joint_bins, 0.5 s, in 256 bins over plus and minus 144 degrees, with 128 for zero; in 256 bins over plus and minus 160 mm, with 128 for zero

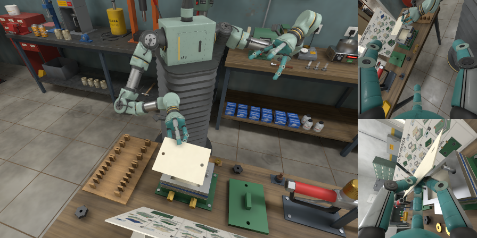R joints 24 35 -44 125 -3 -87 -83, 577 -225 196, 98 -16 -14, -12 15 -98, 0, tips 0 -10 147, 7 4 146, -6 4 146. L joints 62 57 -22 111 -98 108 -148, 434 220 403, 14 -78 -61, -98 -18 0, 142, tips 0 82 147, 71 -41 147, -71 -41 147. Torso joints 397. Base. Camera 1038 -381 747, -72 24 -66, 32 95 0

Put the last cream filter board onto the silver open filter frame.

127 126 122 118 107 134 135 0 128 128 128 128 128 128 128 127 127 128 128 128 128 128 128 128 255 128 128 128 128 128 128 128 128 128 128 128 128 128
